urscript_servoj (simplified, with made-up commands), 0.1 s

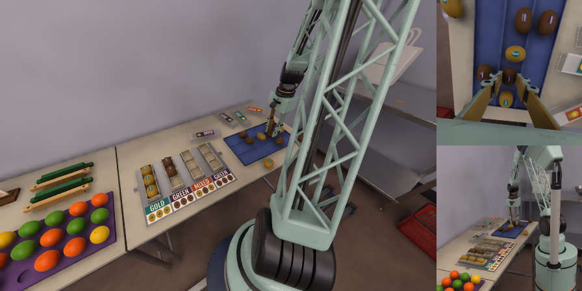R joints 46 30 119 0 31 46, 482 -461 911, 0 0 -100, 100 -2 0, 41. Torso joints 63. Base. Head -30 46. Camera 50 170 1493, 60 -35 -72, -50 -87 0
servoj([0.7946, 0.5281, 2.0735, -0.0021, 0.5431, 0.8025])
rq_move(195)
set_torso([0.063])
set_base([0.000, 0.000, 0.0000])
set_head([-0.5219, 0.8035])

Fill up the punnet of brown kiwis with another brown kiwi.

servoj([0.7947, 0.5134, 2.0698, -0.0021, 0.5608, 0.8024])
rq_move(198)
